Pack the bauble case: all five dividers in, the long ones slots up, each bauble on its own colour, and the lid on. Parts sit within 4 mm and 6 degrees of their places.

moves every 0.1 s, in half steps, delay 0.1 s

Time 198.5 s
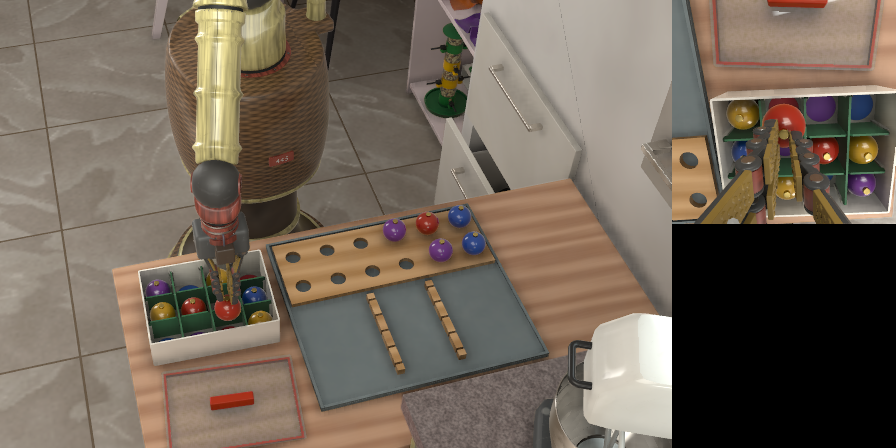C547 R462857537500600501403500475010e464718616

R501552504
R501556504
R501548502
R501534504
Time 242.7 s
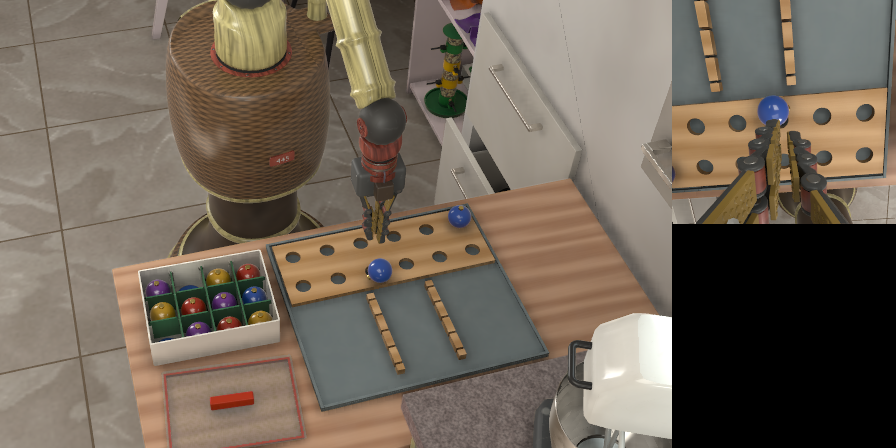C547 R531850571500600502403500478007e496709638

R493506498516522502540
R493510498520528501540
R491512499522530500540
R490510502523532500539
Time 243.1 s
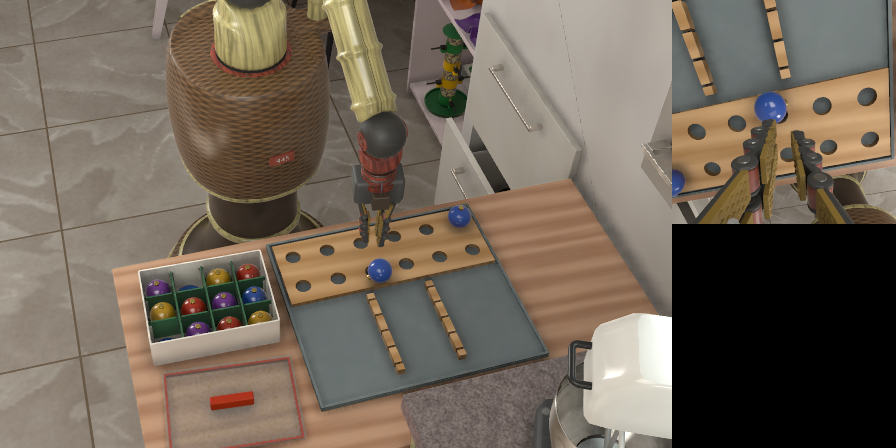C547 R530853570500599514400501495022e497714631

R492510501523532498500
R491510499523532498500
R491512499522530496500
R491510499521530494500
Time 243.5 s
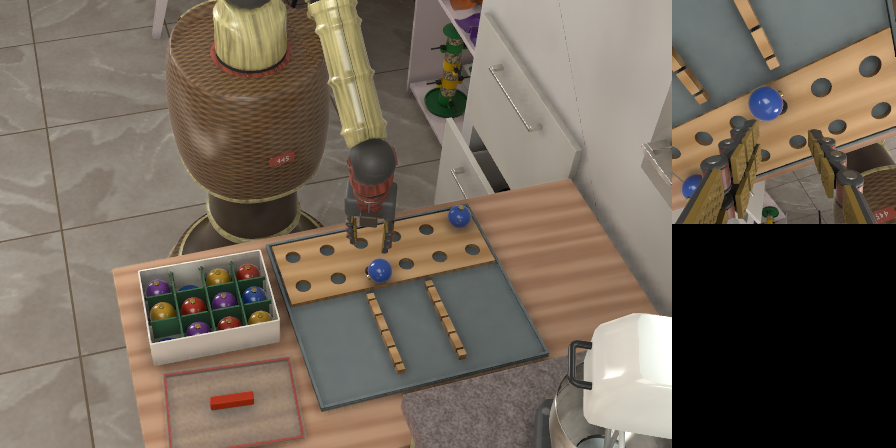C547 R529855570505596528401501515053e496719624

R494510500521532494500
R494510500521532492500
R494512500520532490500
R491512499520532490500
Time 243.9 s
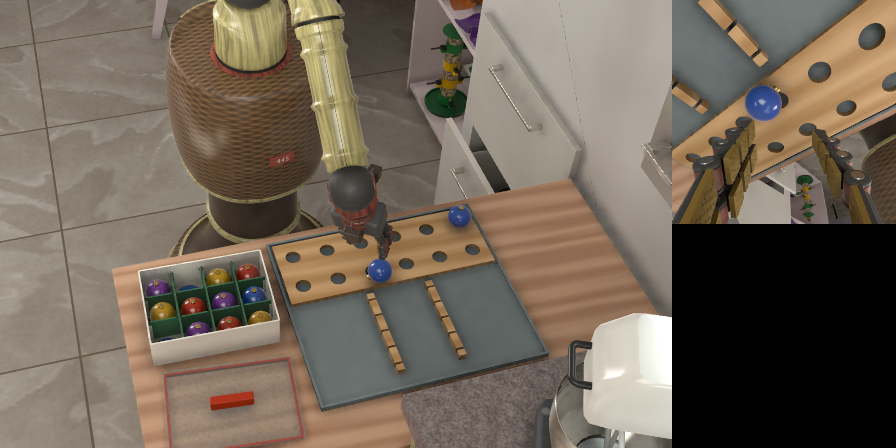C547 R528858570517590540407500537057e492725617

R493510498519532488500
R493510498519530488500
R494510500518530487500
R494510500518532485500
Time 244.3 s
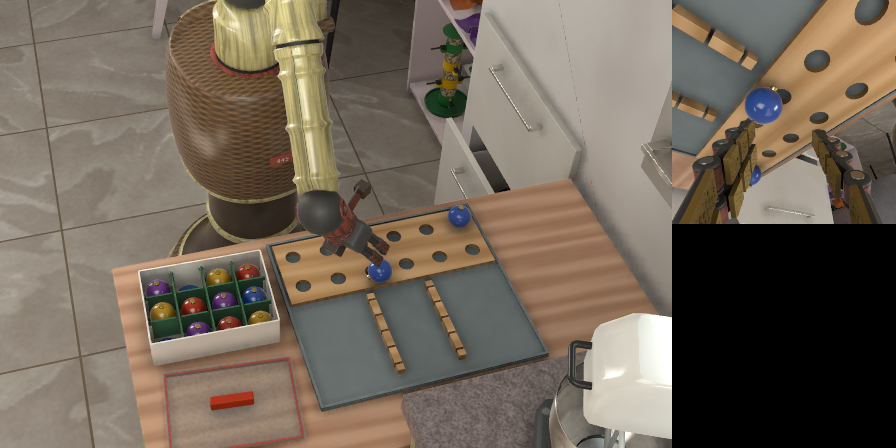C547 R527861569535581547420500560057e485732610

R496510500515532484500
R495510498515532484500
R495510498515532484500
R494510500514532482500
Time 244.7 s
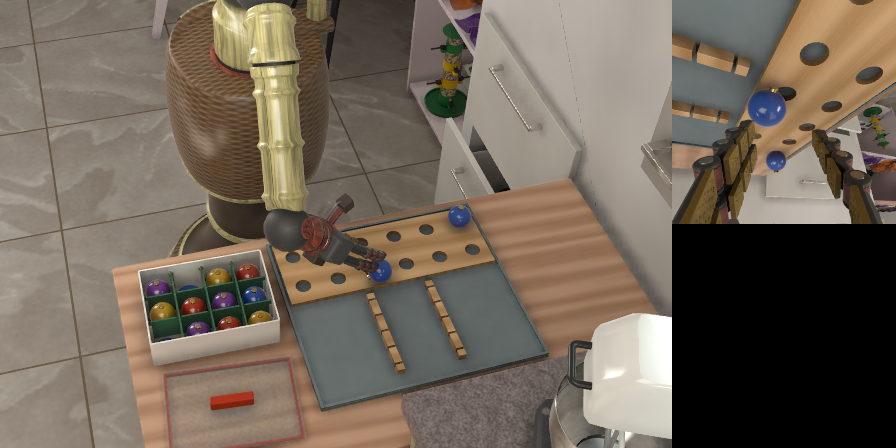C547 R526863569553571546434500575057e479736607

R494510500512532481500
R495510498510532481500
R495514498510530481500
R495518498508528482500
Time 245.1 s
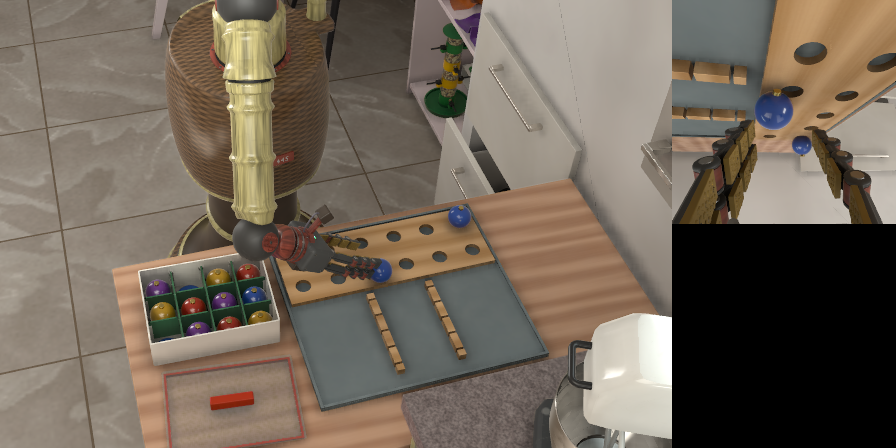C547 R525866568572559538453500588057e472741604

R495522498506526483500
R498526501504518488500
R501524502502508493500
R501514502
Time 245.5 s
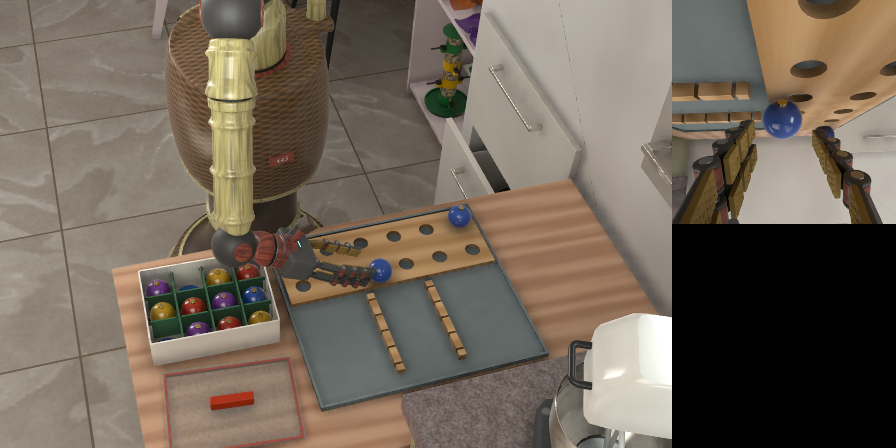C547 R524872567584547527470500595057e466749601

hold
hold
hold
R501496504
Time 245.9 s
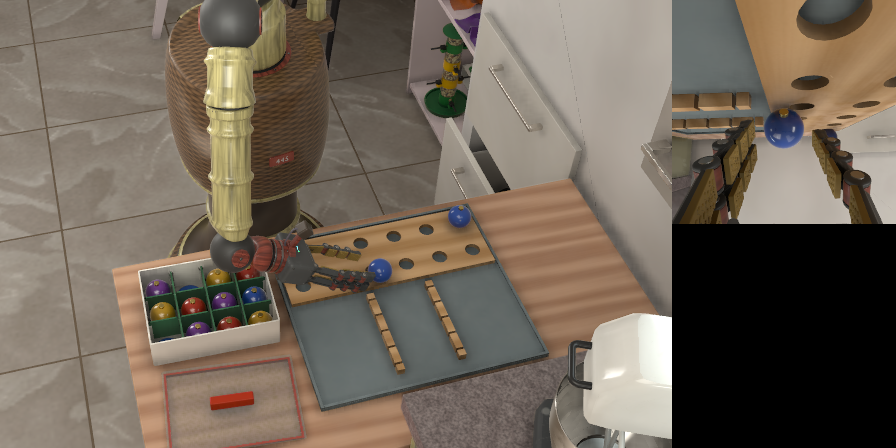C547 R524874567584547526470500595057e466750601

hold
R503496503
R506496504
hold
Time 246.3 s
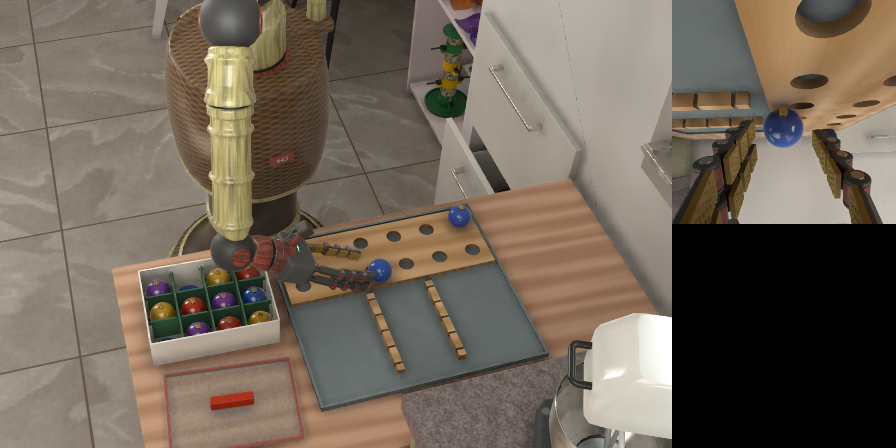C547 R524873567584547526470500595057e466749601

hold
R501496502500502500500
hold
R503498503
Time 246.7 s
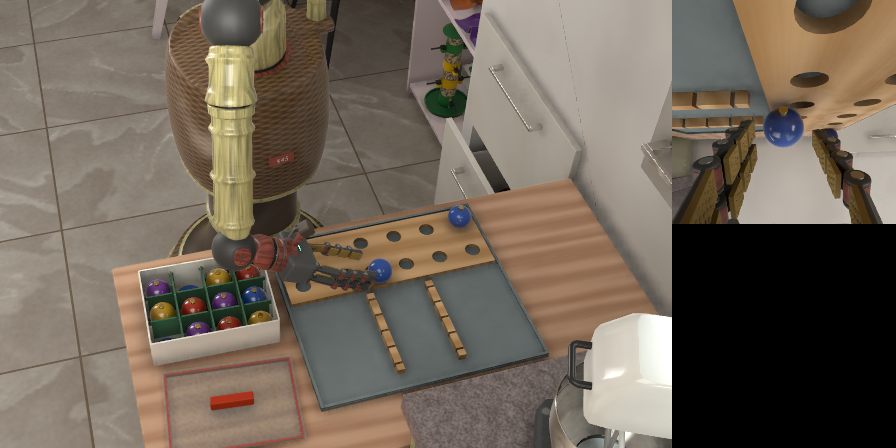C547 R525873567585547526471500596057e466749601

R511504506499500498500
R521510509500500496500
R528514511502500495500
R530514510502500493500
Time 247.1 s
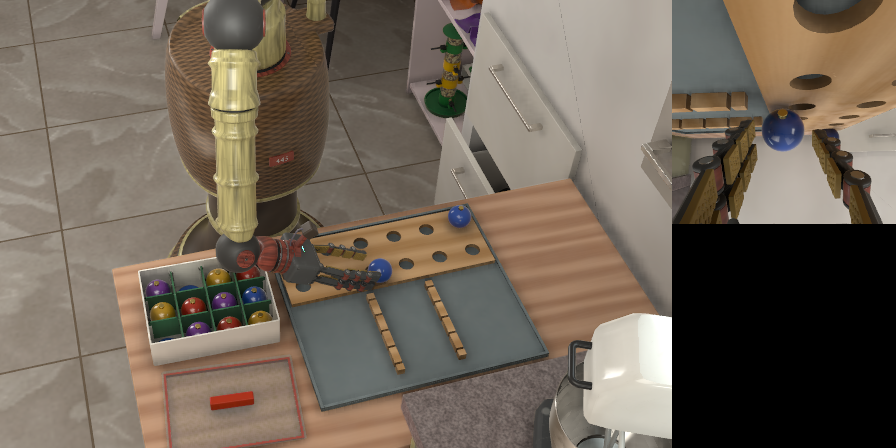C547 R528875568585545526471500596057e467751601

R528512511502500493500
R523508509502500495500
R513502506
hold
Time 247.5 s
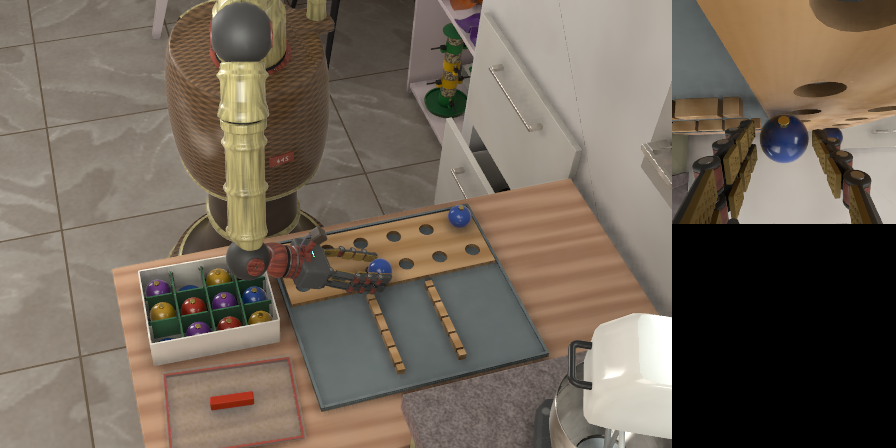C547 R533878570587541527470500596057e470756599

hold
R499496503500500500487
hold
hold
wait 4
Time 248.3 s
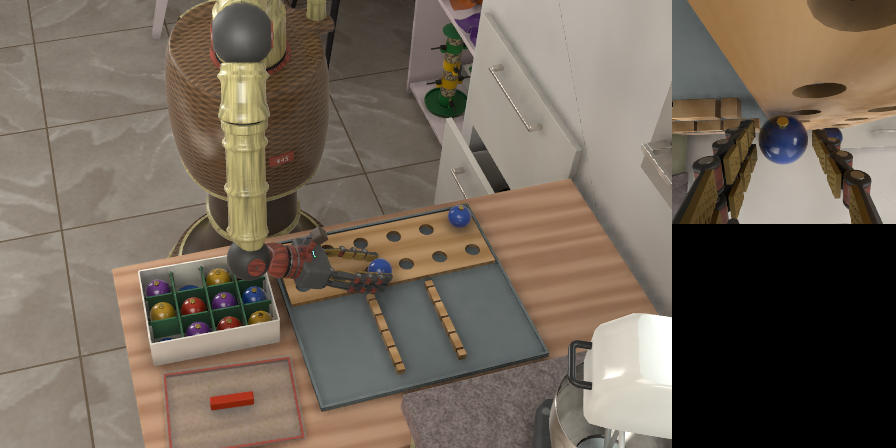C547 R533878570587541527470500596057e470756599

hold
hold
hold
hold
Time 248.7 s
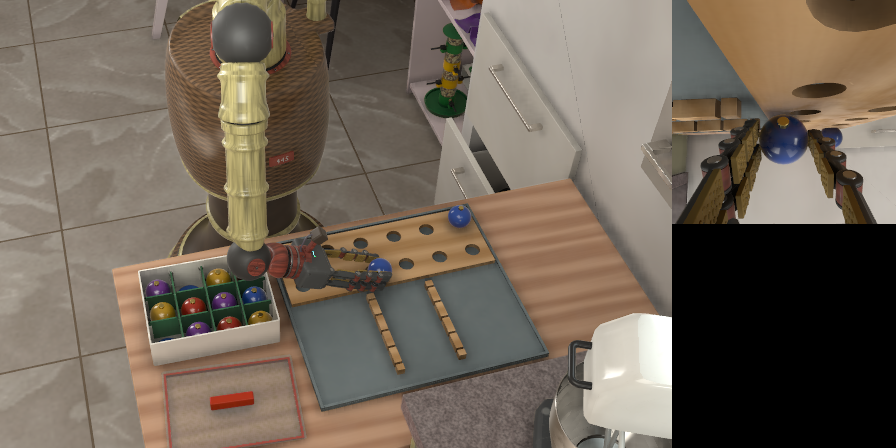C547 R533878570587541527470499596048e470756599

R501498502500500500495
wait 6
R501490502497500503500
R501484502497500508500
R500484504494500517500
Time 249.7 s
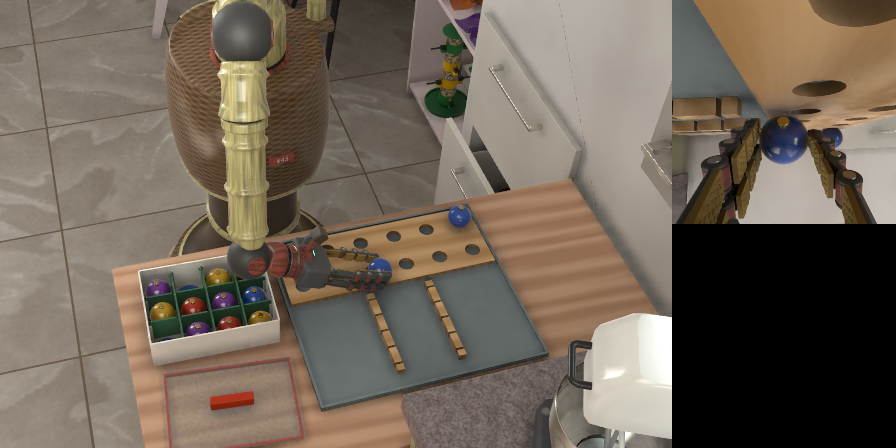C547 R533877570586543527471500596048e471754600

R500488506491500527500
R503490507489500534500
R503490507488500537500
R502492506488500537500
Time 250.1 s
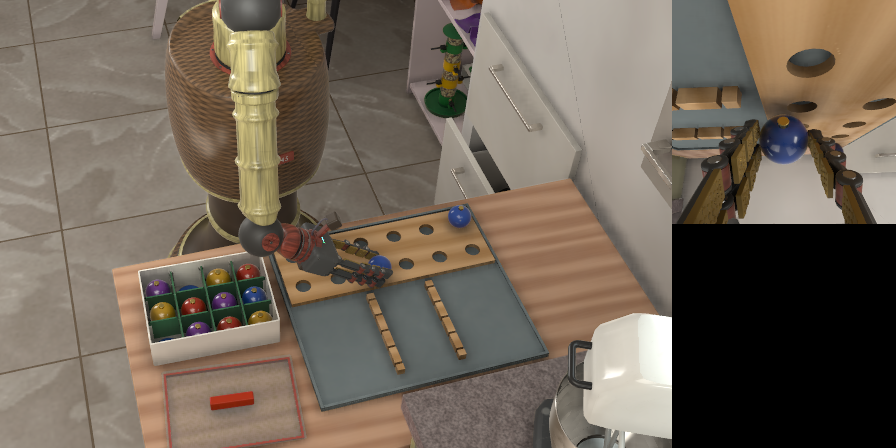C547 R533876571577560523471500596048e474744605

R502494506489500538500
R502494506489500538500
R503494507489498538500
R503494507489498538500
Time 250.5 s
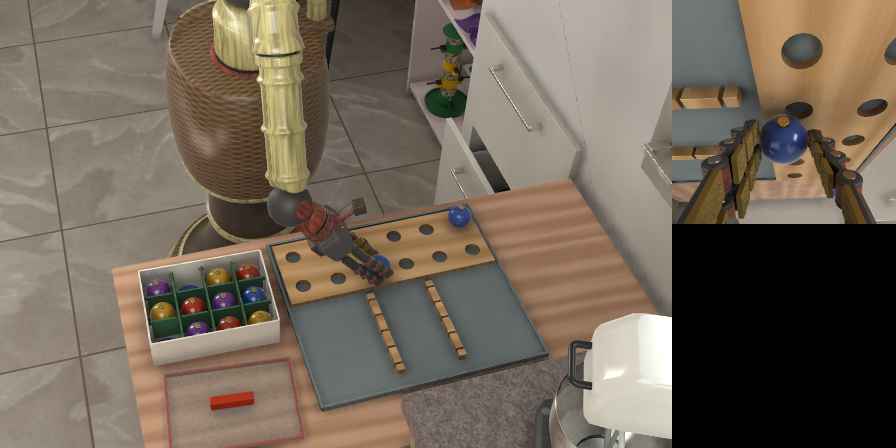C547 R533875572557580517471500596048e482731613

R503494507489500538500
R502494506487500539500
R500494506487500539500
R501496508489500538500
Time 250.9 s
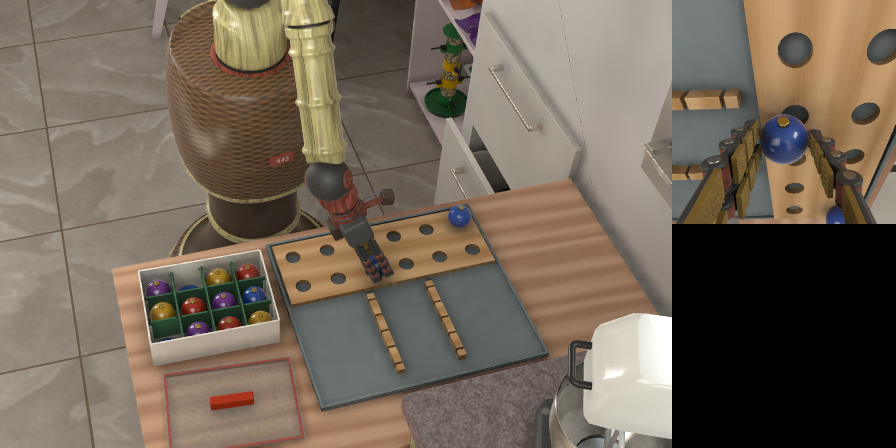C547 R534874573529595509471500596048e493721622

R503498507489500538500
R503498507489500538500
R501498508489500538500
R501498508489500538500
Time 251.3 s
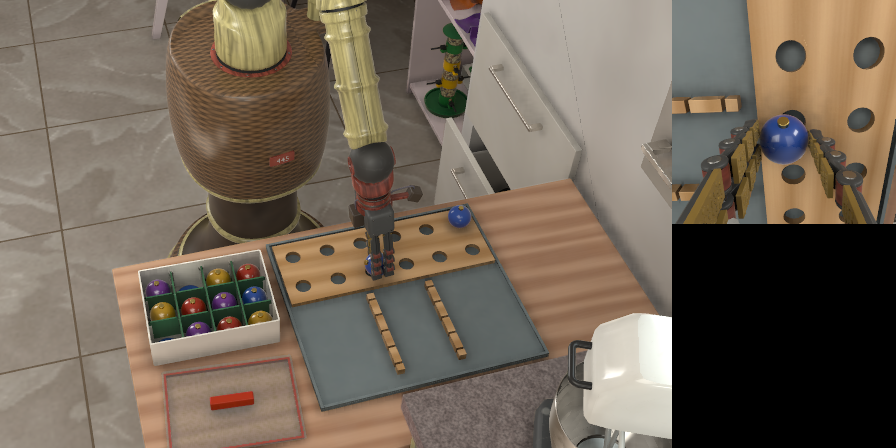C547 R535874574503600501471500596048e504719627

R499500509489500538500
R498500507489500538500
R498500505489500538500
R498500505487500539500
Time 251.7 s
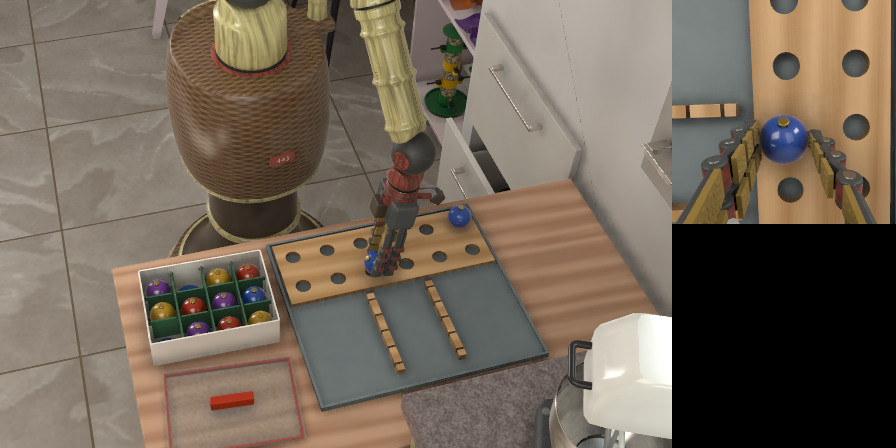C547 R535875575476597493471500596048e515722630

R498500507488500541500
R498500507488500541500
R498500507489500538500
R496502506489500538500
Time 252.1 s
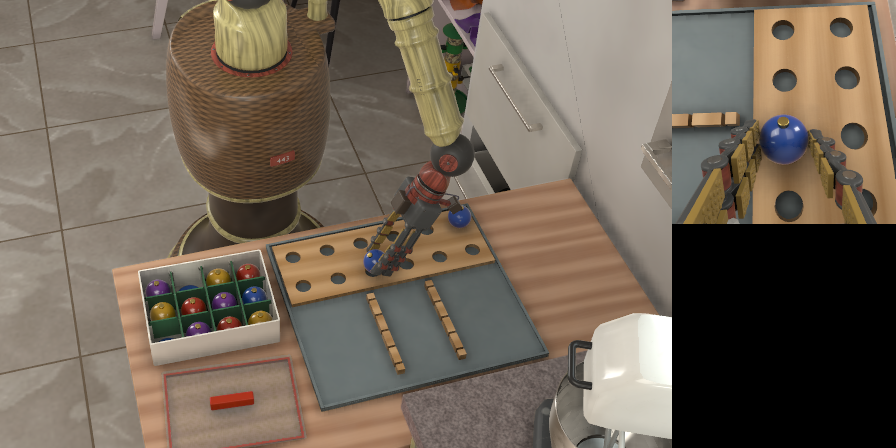C547 R536875576453587486471500596048e525729632

R496502506489500538500
R498502507488500537500
R498500507489500532500
R498500505492500524500
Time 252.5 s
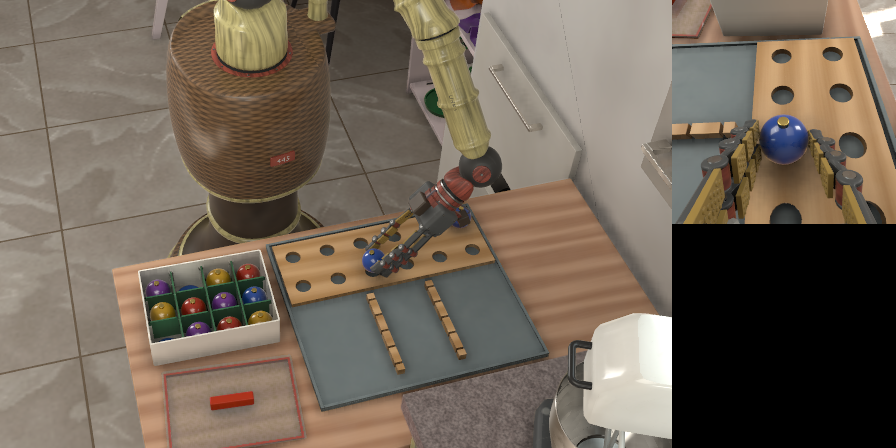C547 R536876577430568479471500596048e538743633

R497498503497500514500
R496498501498500507500
hold
hold
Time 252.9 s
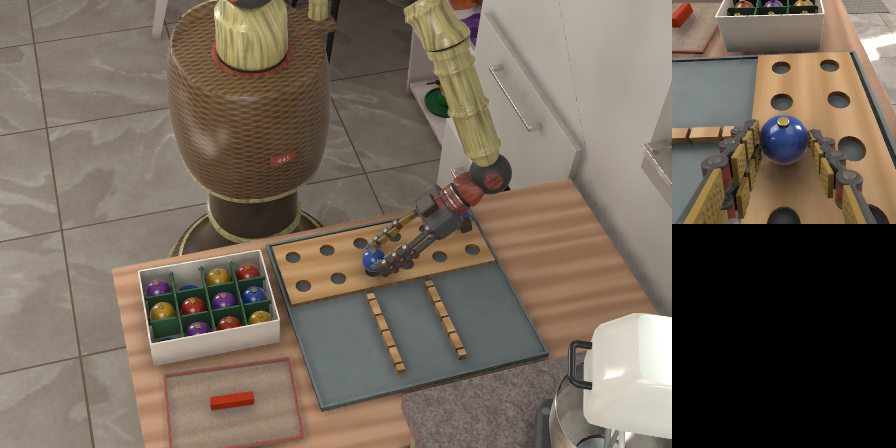C547 R536876577425563477471500596048e541747633

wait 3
R494496500
R491498499
hold
hold
